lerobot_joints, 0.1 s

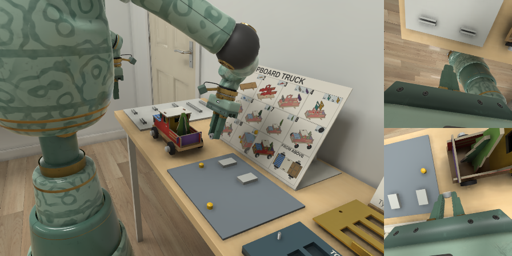R joints 47 44 -72 82 104 -97 84, 382 -271 73, -28 10 -95, 34 94 0, 19. L joints 49 45 -80 115 84 -101 -102, 334 187 125, 0 1 -100, -39 -92 -1, 0. Torso joints 466. Base. Camera -312 -755 450, 71 59 -39, 64 -77 0
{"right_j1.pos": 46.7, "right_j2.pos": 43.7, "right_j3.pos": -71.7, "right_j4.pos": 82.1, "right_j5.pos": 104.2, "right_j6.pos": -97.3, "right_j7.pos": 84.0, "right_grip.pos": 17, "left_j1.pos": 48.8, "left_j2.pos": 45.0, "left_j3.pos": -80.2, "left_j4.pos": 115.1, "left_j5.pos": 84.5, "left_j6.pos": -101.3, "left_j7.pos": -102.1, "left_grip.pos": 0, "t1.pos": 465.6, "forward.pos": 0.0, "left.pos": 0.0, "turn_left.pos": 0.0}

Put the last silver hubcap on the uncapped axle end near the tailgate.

{"right_j1.pos": 49.3, "right_j2.pos": 36.6, "right_j3.pos": -71.9, "right_j4.pos": 74.5, "right_j5.pos": 104.9, "right_j6.pos": -98.5, "right_j7.pos": 85.1, "right_grip.pos": 0, "left_j1.pos": 48.8, "left_j2.pos": 45.0, "left_j3.pos": -80.2, "left_j4.pos": 115.2, "left_j5.pos": 84.5, "left_j6.pos": -101.4, "left_j7.pos": -102.0, "left_grip.pos": 0, "t1.pos": 465.6, "forward.pos": 0.1, "left.pos": 0.0, "turn_left.pos": 0.0}
